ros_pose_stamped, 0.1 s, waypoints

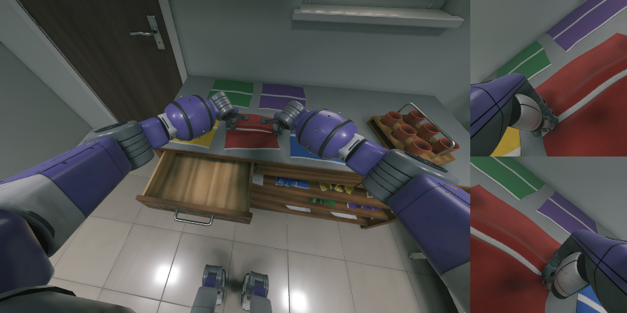R 642 -100 815, 1 0 -100, 100 -4 1, 0, tips 15 45 121, 19 57 125, 4 55 124, -12 52 122. L 650 92 818, 1 0 -100, -100 4 -1, 0, tips 13 -47 124, 22 -50 125, 3 -49 125, -13 -47 122. Base. Head 8 56. Camera 141 10 1338, 55 8 -83, 14 -99 0
right_pose: {position: {x: 0.6423, y: -0.1000, z: 0.8145}, orientation: {x: 0.721, y: 0.692, z: 0.004, w: 0.005}}
right_gripper: {position: 0.0000}
right_thumb: {thumb_x: 0.0146, thumb_y: 0.0452, thumb_z: 0.1215}
right_index: {index_x: 0.0193, index_y: 0.0570, index_z: 0.1249}
right_middle: {middle_x: 0.0035, middle_y: 0.0551, middle_z: 0.1243}
right_ring: {ring_x: -0.0125, ring_y: 0.0516, ring_z: 0.1216}
left_pose: {position: {x: 0.6500, y: 0.0919, z: 0.8185}, orientation: {x: -0.693, y: 0.721, z: -0.005, w: 0.004}}
left_gripper: {position: 0.0000}
left_thumb: {thumb_x: 0.0131, thumb_y: -0.0466, thumb_z: 0.1244}
left_index: {index_x: 0.0217, index_y: -0.0496, index_z: 0.1254}
left_middle: {middle_x: 0.0032, middle_y: -0.0486, middle_z: 0.1248}
left_ring: {ring_x: -0.0125, ring_y: -0.0470, ring_z: 0.1220}
base: {forward: 0.0000, left: 0.0000, turn_left: 0.000}
head: {pan: 0.140, tilt: 0.978}

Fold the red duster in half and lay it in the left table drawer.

right_pose: {position: {x: 0.6422, y: -0.1006, z: 0.8133}, orientation: {x: 0.722, y: 0.692, z: 0.003, w: 0.005}}
right_thumb: {thumb_x: 0.0187, thumb_y: 0.0674, thumb_z: 0.1101}
right_index: {index_x: 0.0196, index_y: 0.0390, index_z: 0.1169}
right_middle: {middle_x: 0.0048, middle_y: 0.0486, middle_z: 0.1216}
right_ring: {ring_x: -0.0125, ring_y: 0.0523, ring_z: 0.1216}
left_pose: {position: {x: 0.6504, y: 0.0834, z: 0.8243}, orientation: {x: -0.676, y: 0.737, z: -0.006, w: 0.005}}
left_thumb: {thumb_x: 0.0151, thumb_y: -0.0398, thumb_z: 0.1243}
left_index: {index_x: 0.0210, index_y: -0.0544, index_z: 0.1256}
left_middle: {middle_x: 0.0036, middle_y: -0.0538, middle_z: 0.1248}
left_ring: {ring_x: -0.0125, ring_y: -0.0535, ring_z: 0.1219}
base: {forward: 0.0002, left: -0.0005, turn_left: 0.000}
head: {pan: 0.139, tilt: 0.976}
